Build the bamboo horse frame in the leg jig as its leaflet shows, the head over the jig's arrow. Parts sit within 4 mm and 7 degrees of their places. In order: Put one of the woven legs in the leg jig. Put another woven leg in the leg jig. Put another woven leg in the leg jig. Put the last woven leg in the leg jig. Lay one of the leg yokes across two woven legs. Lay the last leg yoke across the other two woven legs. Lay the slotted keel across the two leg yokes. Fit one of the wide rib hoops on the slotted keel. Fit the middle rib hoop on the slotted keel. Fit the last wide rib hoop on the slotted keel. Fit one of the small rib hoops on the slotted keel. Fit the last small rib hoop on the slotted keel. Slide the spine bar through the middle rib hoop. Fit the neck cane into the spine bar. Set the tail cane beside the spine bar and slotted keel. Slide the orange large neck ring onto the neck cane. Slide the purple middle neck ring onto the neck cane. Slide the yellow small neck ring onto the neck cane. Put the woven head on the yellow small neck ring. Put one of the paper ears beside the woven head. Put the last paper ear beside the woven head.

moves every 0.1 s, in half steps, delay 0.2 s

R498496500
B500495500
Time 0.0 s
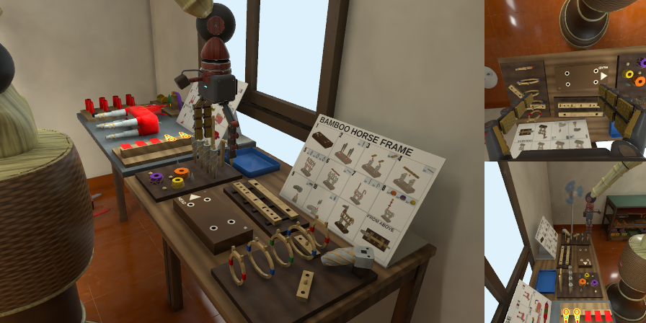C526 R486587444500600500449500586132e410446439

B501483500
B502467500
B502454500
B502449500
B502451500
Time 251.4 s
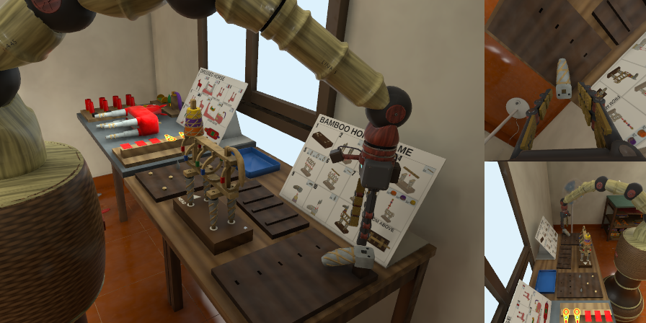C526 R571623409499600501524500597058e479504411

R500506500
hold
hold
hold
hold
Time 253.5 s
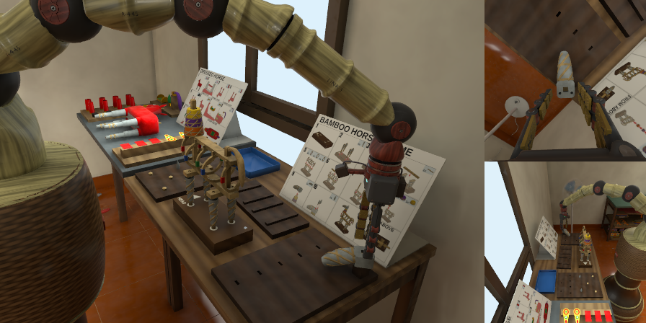C526 R572629408500600500523500597058e480509411

R498516500
hold
hold
hold
hold
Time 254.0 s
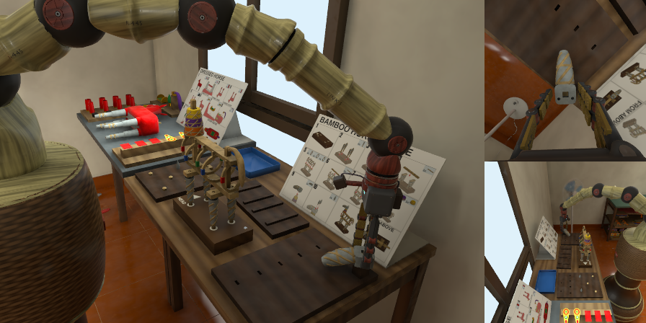C526 R573635408500600500523500597058e481512411

R496496500500500500484
hold
hold
hold
hold
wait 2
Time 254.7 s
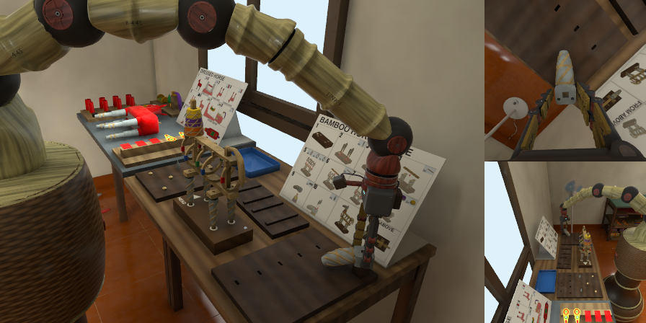C526 R572634408500600500523500597046e481512411

hold
hold
R496486500
R496478500
R496470500
R498470500
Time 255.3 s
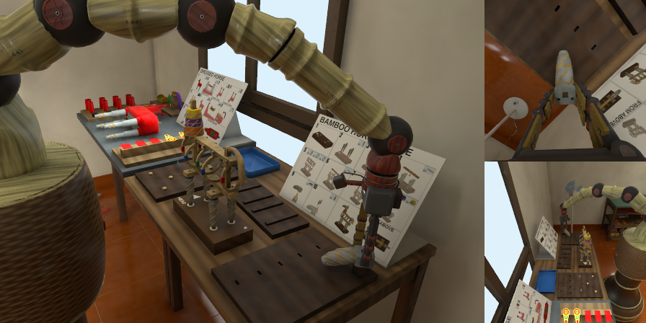C526 R572633408500600500523500597043e481511411

R498472500
R498478500
R498484502
hold
hold
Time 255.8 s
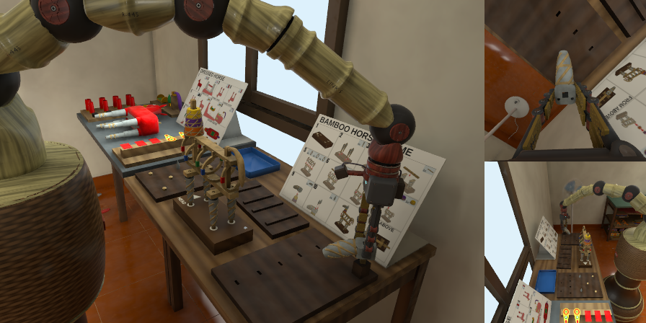C526 R572628408500600500523500597043e480508411

hold
R496474500
R492446501
R487410507
R475394515
R468384523500504500500
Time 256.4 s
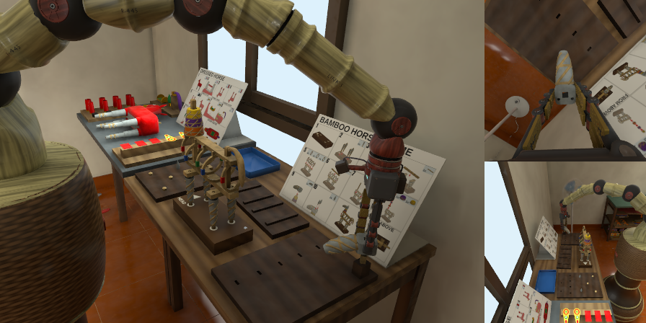C526 R572621409500600500523500597043e477501411

R457388531500508500500
R444398540500512502500
R433406547502516502500
R423416552502520504500
R419424555500520504500
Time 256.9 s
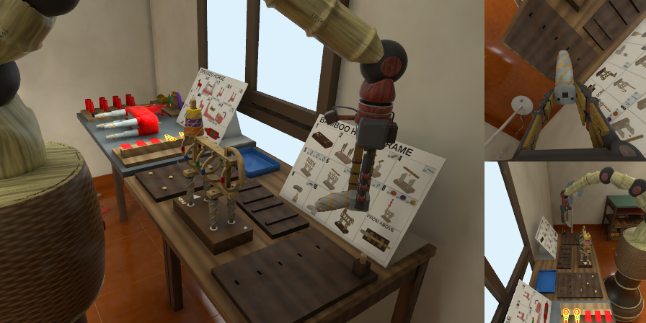C526 R562595416501600500529500596043e465478415

R414434559500520504500
R410442564500522504500
R408444564502522504500
R406446564502522504500
R408444564502520504500
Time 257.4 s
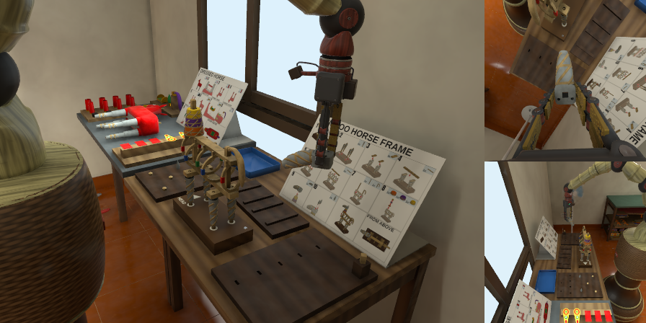C526 R542579430500600501546499589043e446460421

R408444566500520504500
R408446564500522504500
R406446564500522504500
R406446564502522504500
R408446564502520504500
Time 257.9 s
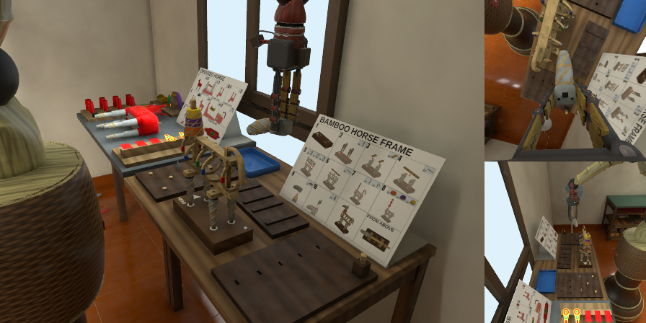C526 R519566446499600502561499579043e427447425

R408446564502522504500
R408446564502522504500
R408446564502522504500
R408450564500520504500
R406456566500520504500
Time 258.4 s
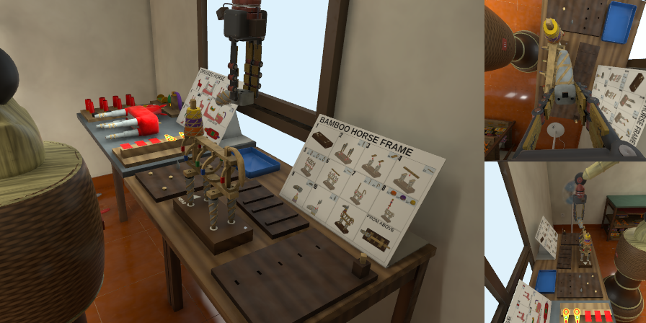C526 R497553462499600504575499567043e407439426

R404468566502518504500
R410490562502514504500
R421514552502508504500
R443542536
R466558522500502502500
